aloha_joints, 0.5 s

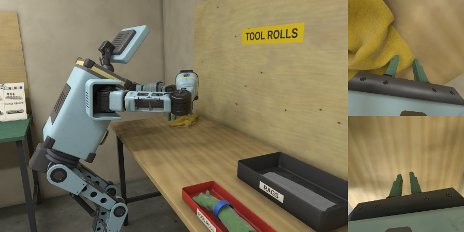R joints 117 39 -71 102 88 -100 -31, 531 -174 143, 7 8 -99, 100 4 8, 20. L joints 108 31 -79 79 79 -92 -108, 601 198 13, -1 0 -100, -44 90 0, 37. Torso joints 347. Base. Camera -194 -1521 501, 41 88 -24, 90 -43 -2
[1.890, 0.544, -1.376, 1.371, 1.371, -1.610, -1.879, 0.34, 2.034, 0.675, -1.245, 1.773, 1.533, -1.746, -0.534, 0.18, 0.347, 0.000, 0.000, 0.000]

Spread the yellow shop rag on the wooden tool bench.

[1.885, 0.543, -1.378, 1.369, 1.367, -1.604, -1.880, 0.28, 2.035, 0.673, -1.245, 1.771, 1.533, -1.746, -0.535, 0.18, 0.346, 0.000, 0.000, 0.000]
